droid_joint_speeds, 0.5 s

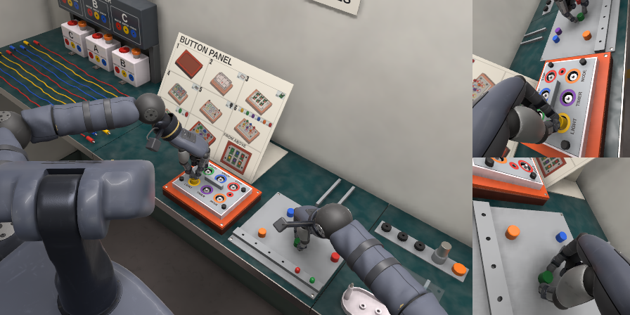R joints 82 50 -87 109 68 -54 28, 545 -134 874, 0 0 -100, 80 60 0, 9, tips 15 30 124, 15 64 125, 6 44 74, -10 40 66, -21 39 59. L joints 87 55 -85 100 98 -57 -16, 551 181 922, 0 0 -100, -52 85 0, 0, tips 14 -42 124, 17 -53 126, 6 -43 69, -10 -41 61, -21 -40 55. Torso joints 611. Camera -136 -293 1724, 67 34 -66, 51 -86 6

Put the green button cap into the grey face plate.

[-0.01, 0.00, 0.00, 0.00, -0.01, 0.01, 0.00, 1.00, 0.000, 0.006, -0.002, 0.000, -0.006, -0.002, 0.000, 0.000, -0.008, 0.000, 0.000, -0.008, 0.002, 0.001, -0.008, 0.02, 0.00, 0.02, 0.00, 0.02, -0.04, 0.01, 1.00, 0.001, -0.002, 0.001, 0.000, 0.000, 0.000, 0.000, 0.000, 0.000, 0.000, 0.000, 0.000, 0.000, 0.000, 0.000, 0.001]
